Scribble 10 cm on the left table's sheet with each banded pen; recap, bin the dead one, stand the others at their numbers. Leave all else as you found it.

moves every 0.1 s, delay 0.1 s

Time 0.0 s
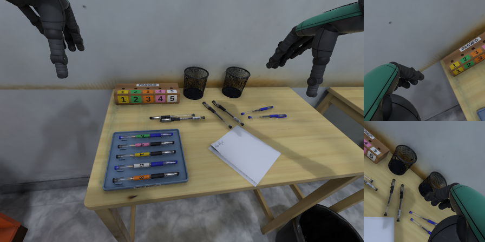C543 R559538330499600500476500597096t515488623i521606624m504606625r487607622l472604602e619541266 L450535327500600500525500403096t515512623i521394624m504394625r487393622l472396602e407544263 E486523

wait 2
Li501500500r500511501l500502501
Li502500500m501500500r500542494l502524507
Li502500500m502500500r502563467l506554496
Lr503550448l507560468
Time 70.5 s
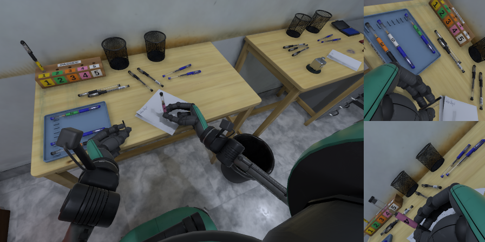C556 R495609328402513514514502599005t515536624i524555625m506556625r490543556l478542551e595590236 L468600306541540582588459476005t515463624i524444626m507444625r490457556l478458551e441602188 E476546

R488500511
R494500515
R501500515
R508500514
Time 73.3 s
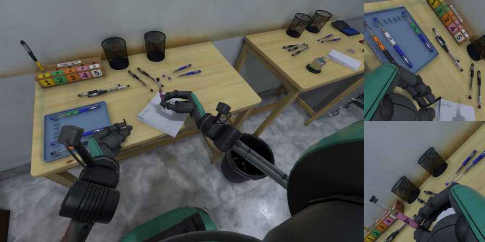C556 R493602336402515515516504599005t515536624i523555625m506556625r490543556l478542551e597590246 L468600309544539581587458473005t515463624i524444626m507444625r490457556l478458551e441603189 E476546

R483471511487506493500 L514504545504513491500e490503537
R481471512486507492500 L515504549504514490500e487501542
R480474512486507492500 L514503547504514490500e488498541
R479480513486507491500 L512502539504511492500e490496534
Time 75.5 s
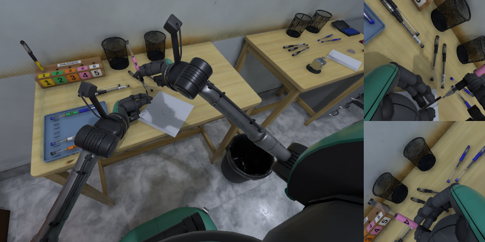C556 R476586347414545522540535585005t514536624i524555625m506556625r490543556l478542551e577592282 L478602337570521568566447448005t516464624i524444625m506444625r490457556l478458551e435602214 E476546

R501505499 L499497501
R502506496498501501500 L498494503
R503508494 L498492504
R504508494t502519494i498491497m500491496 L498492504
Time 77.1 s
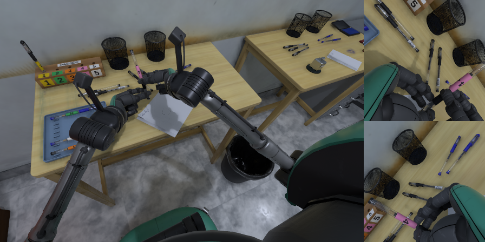C556 R478591344413545521541541581005t515536625i524555626m507556625r490543556l478542551e579594277 L477598339570521568566447448009t514465625i524441625m506442625r490457556l478458551e435602217 E476546

Lt501505500i500495500m500494500r500501501l500501501
Lt501507500i500493500m500493500r501503503
Li500495500r500502506l500501504
Lr500500505l501501503
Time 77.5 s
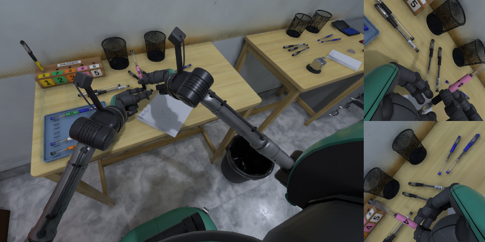C556 R478591344413545521541541581005t515536625i524555626m507556625r490543556l478542551e579594277 L477598339570521568566447448021t515471625i524435625m506435625r490460558l478459552e435602217 E476546

Lm501499500r500500504l501501506
Li499500500
L498500498r500500502l501500504
Rt502519493i498490496 L491497491r500500502l500500502
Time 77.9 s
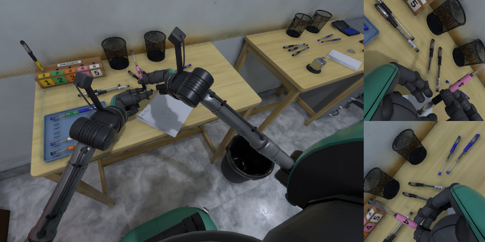C556 R478591344413545521541541581005t515536625i524555626m507556625r490543556l478542551e579594277 L477598339570521568566447448024t515473624i524434625m506434625r490460563l479461558e435602217 E476546

R502499500501500499500 L481494484r500500502
R512498500503498494500 L467491480500498503500r500500502e476495481
R526496501505495489500 L455489480499496506500e470492481
R543494502508491482500e544470508 L449488485498495509500
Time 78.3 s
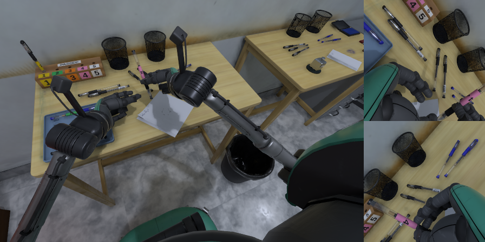C556 R482591344415549521542536583005t515536625i524555626m507556625r490543556l478542551e580593278 L467595333568523569569448449024t515473624i523434625m507434625r490460566l478461559e429601211 E476546

R556493503510489476500e556456506 L447488490497494510500
R562492504512488473500e560444501 L446487493496493512500
R563491503512487472500 L446487493496493512500
R559492502511487473500e547443485 L448489493497493511500
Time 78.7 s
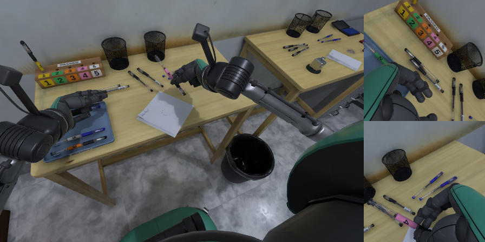C556 R505589346433572518536510593005t515536625i524555626m507556625r490543556l478542551e601576279 L444591328558536573580457458024t515473624i523434625m507434625r490460566l478461559e417596206 E476546

R554492501511488475500e528475469 L451489493498494510500
R557493502512488474500e516498456 L450489493497494511500
R563493503513488473500t503519492 L448488493497493512500
R567496502511490473500 L446488493497492512500
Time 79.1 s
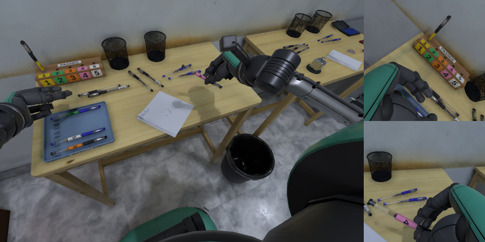C556 R531586347459589521516485597005t515536625i524555626m507556625r490543556l478542551e616563268 L422586325544547576589469467024t515473624i523434625m507434625r490460566l478461559e408591204 E476546

R568499501509493475500 L446489493496492511500e480484495
R569504500506498479500 L446488494496493511500e480482495
R570509498503502483500 L446488494497493512500e482483495
R569514495499508488500 L446488493497493512500e485484495
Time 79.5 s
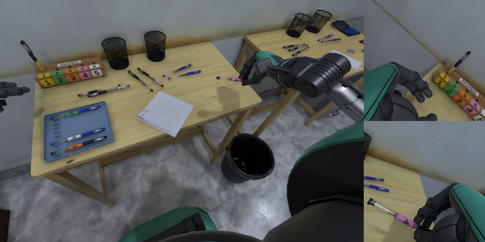C556 R559587347487595528500472596005t515536624i524555626m507556625r490543556l478542551e618563247 L399582322528557577596483478024t515473624i523434625m507434625r490460566l478461559e400584201 E476546

R567519493495513493500 L448489493497493512500e487485496
R566522492493518497500 L455490494497494510500e490487497
R565525491491521500500 L465493496498495508500e492491498
R565527490490523502500 L479495497499496505500
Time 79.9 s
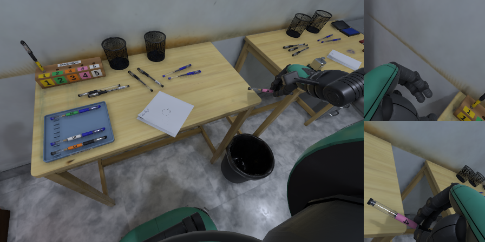C556 R587595344500598522516478596005t515536624i524555626m507556625r490543556l478542551e616563233 L379578319512563576599497487024t515473624i523434625m507434625r490460566l478461559e394578199 E476546

R564528491490523503500e498501494 L491498499
R561532492491522503500e499501500
R557539494491520502500e500503505
R548549498493517502500e499508511
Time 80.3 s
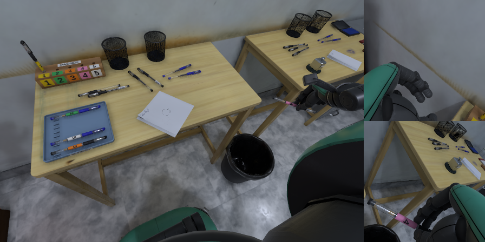C556 R613608340501600508546493588005t515536624i524555626m507556625r490543556l478542551e615564230 L374577319508564576599500490024t515473624i523434625m507434625r490460566l478461559e393576199 E476546

R538556503495513501500e499510515
R525563507497508500500e497514519
R515567510498505500500e494517522
R507569512e491521524
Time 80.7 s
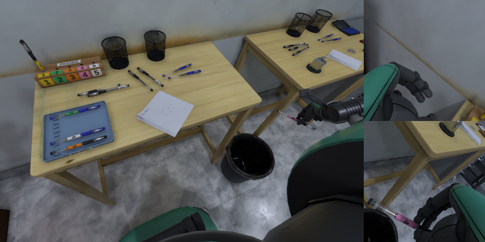C556 R627631341500600501560500580005t515536624i524555626m507556625r490543556l478542551e614567235 L375577319508564576599500490024t515473624i523434625m507434625r490460566l478461559e393576199 E476546

R503569512e487524526
R502570512
R502568514
R502568513
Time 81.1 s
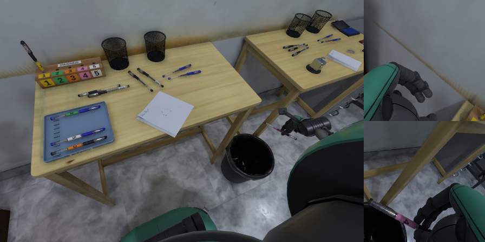C556 R630660345500600499561500579005t515536624i524555626m507556625r490543556l478542551e609577246 L375577319508564576599500490024t515473624i523434625m507434625r490460566l478461559e393576199 E476546

R501566513
R500555511
R499540509
R499522505
